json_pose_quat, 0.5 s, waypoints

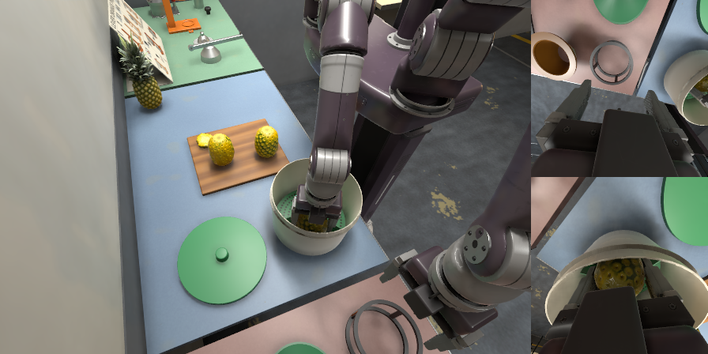R 321 257 899, 0 0 -100, 83 -56 0, 76. L 302 503 1031, 0 1 -100, 0 -100 -1, 94. Base. Camera 552 494 1496, -25 -55 -80, -91 41 0
{"right": {"position": [0.321, 0.257, 0.899], "rotation": [0.001, 0.882, 0.471, -0.003], "gripper": 0.076}, "left": {"position": [0.302, 0.503, 1.031], "rotation": [0.003, -1.000, 0.000, -0.002], "gripper": 0.094}, "base": [0.000, 0.000, 0.000]}

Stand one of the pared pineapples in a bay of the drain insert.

{"right": {"position": [0.321, 0.257, 0.881], "rotation": [-0.002, 0.880, 0.475, 0.000], "gripper": 0.092}}
